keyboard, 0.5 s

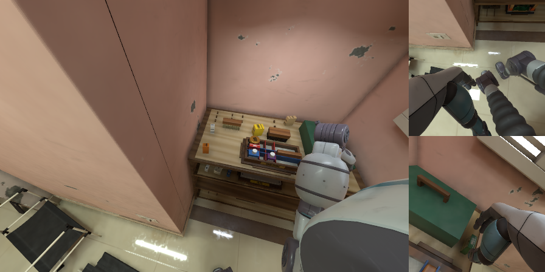R 574 611 346, 0 100 0, 97 0 -24, 55, tips 21 21 153, 34 96 155, 9 96 155. L -126 803 -151, 32 63 -71, 25 -78 -58, 119, tips 21 14 152, 30 -130 154, 6 -130 154. Base. Camera 1476, 0 75 66, 100 0 0

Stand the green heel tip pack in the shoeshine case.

R> d1 f24 w1 x12 thumb 0 6 0 index 0 -7 0 middle 0 -7 0
